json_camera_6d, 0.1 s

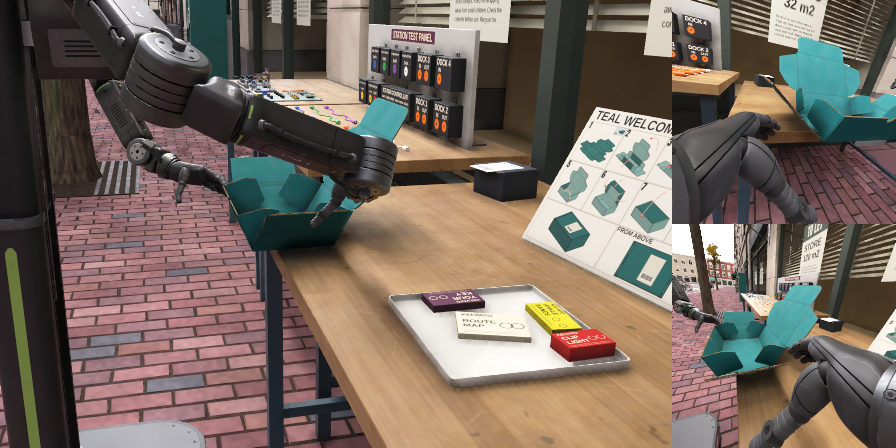R -9 -28 1147, -50 60 63, 43 -46 78, 81, tips 13 -23 97, 17 98 99, 3 99 100, -10 99 97, -24 96 80. L -310 -68 1629, 37 78 -51, -92 25 -29, 81, tips 13 18 99, 18 -96 100, 3 -97 101, -11 -97 98, -24 -94 81. Base. Camera 1236, 1 -96 -29
{"right": {"position": [-0.009, -0.028, 1.147], "rotation": [-0.750, -0.661, 0.027, 0.430, -0.456, 0.779], "gripper": 0.081, "thumb": [0.013, -0.023, 0.097], "index": [0.017, 0.098, 0.099], "middle": [0.003, 0.099, 0.100], "ring": [-0.010, 0.099, 0.097], "little": [-0.024, 0.096, 0.080]}, "left": {"position": [-0.310, -0.068, 1.629], "rotation": [0.094, -0.575, -0.812, -0.923, 0.254, -0.287], "gripper": 0.081, "thumb": [0.013, 0.018, 0.099], "index": [0.018, -0.096, 0.100], "middle": [0.003, -0.097, 0.101], "ring": [-0.011, -0.097, 0.098], "little": [-0.024, -0.094, 0.081]}, "base": [0.000, 0.000, 0.000]}

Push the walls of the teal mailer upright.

{"right": {"position": [-0.002, -0.016, 1.157], "rotation": [-0.629, -0.764, 0.142, 0.627, -0.390, 0.674], "gripper": 0.081, "thumb": [0.013, -0.019, 0.099], "index": [0.017, 0.097, 0.099], "middle": [0.003, 0.099, 0.100], "ring": [-0.011, 0.098, 0.097], "little": [-0.024, 0.096, 0.080]}, "left": {"position": [-0.299, -0.071, 1.623], "rotation": [0.169, -0.665, -0.728, -0.885, 0.223, -0.409], "gripper": 0.081, "thumb": [0.013, 0.019, 0.099], "index": [0.018, -0.097, 0.100], "middle": [0.003, -0.097, 0.101], "ring": [-0.011, -0.097, 0.098], "little": [-0.024, -0.095, 0.081]}, "base": [0.000, 0.000, 0.000]}
